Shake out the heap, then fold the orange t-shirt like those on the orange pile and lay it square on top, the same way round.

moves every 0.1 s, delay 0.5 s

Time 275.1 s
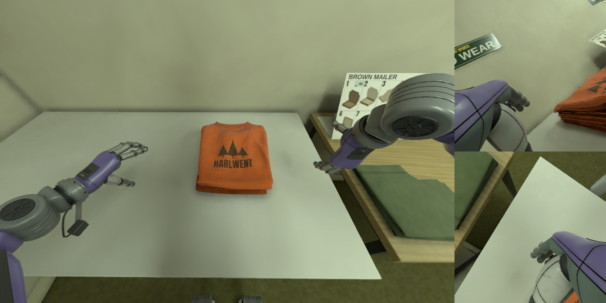C549 R575577324506551586496586449096t515487623i521606624m504606625r487606622e623527247 L427596318530576558465565433096t515512623i521394624m504394625r488393621e381559206 E500549

L498500501
R500500500
hold
hold
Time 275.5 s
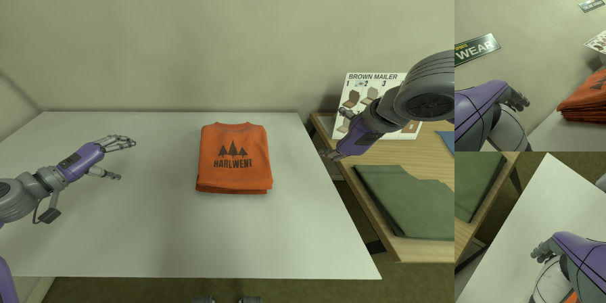C549 R577571328506548588497588452096t515487623i521606624m504606625r487606622e623525247 L418594321534577554460564435096t515512623i521394624m504394625r488393621e381560209 E500549

hold
hold
hold
hold
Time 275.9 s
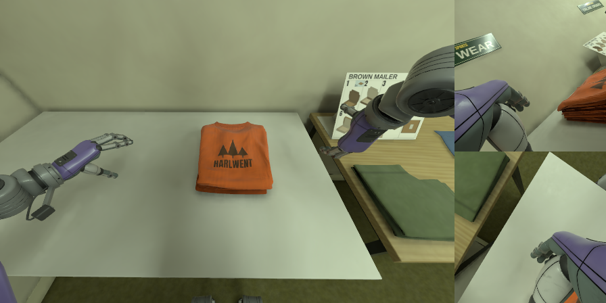C549 R578570329506547588497588453096t515487623i521606624m504606625r487606622e623525247 L417594322535577554459564435096t515512623i521394624m504394625r488393621e381560210 E500549

hold
hold
hold
hold
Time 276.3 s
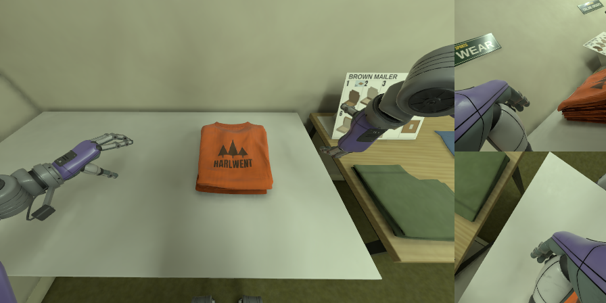C549 R578570329506547588497588453096t515487623i521606624m504606625r487606622e623525247 L417594322534577554459564435096t515512623i521394624m504394625r488393621e381560209 E500549

hold
hold
hold
hold
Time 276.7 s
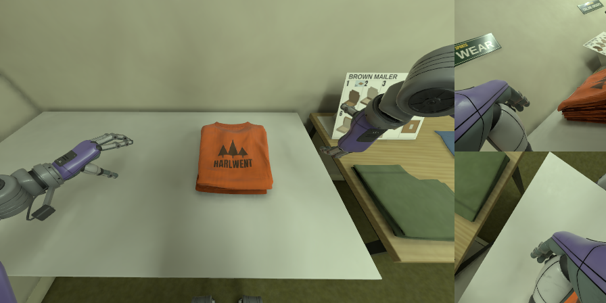C549 R578570329506547588497588453096t515487623i521606624m504606625r487606622e623525247 L417594322534577554459564435096t515512623i521394624m504394625r488393621e381560209 E500549

done
